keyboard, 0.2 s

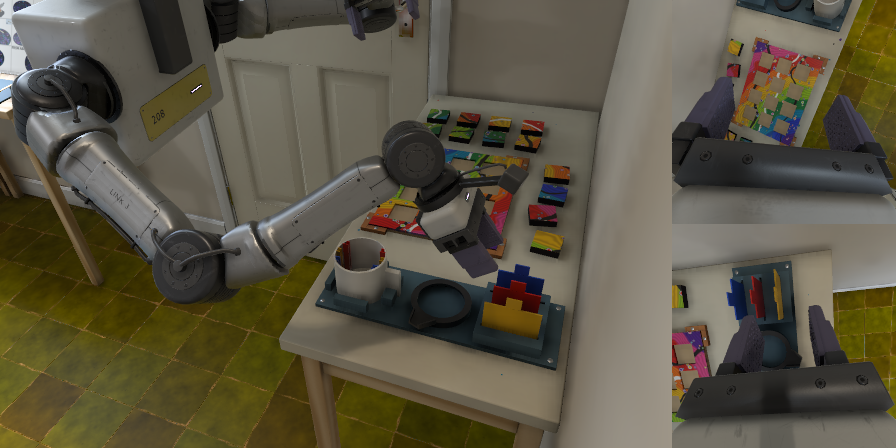R 161 508 558, 54 81 -22, -34 -3 -94, 48. L 62 332 989, 16 74 -66, -91 36 18, 94. Base. Camera 697, -5 62 78, 100 8 0

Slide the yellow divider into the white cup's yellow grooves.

R> d13 f19 s4 i1 e2 l1
